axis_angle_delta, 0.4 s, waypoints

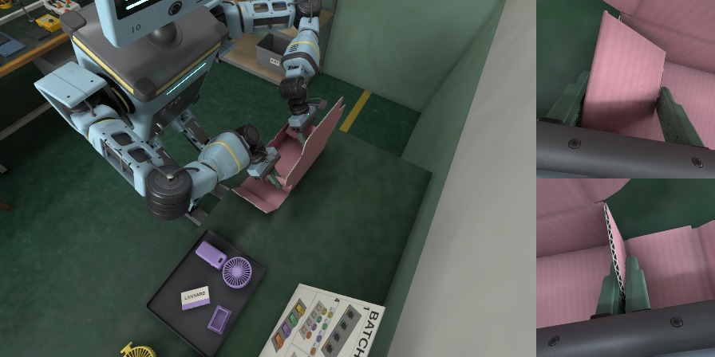R 528 -22 810, 66 1 -75, 0 -100 -1, 3. L 527 199 823, 51 -9 -85, -3 -100 8, 65. Base. Camera 724 -425 1596, -26 44 -86, 84 55 2

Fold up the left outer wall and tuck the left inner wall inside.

right position: 0.0 -0.2 -0.5; rotation: -0.36 -0.87 -0.34 1.2; gripper: 0.4
left position: 0.6 1.5 -0.9; rotation: 0.97 -0.03 0.23 4.8; gripper: 5.4
base: 0.0 0.0 0.0
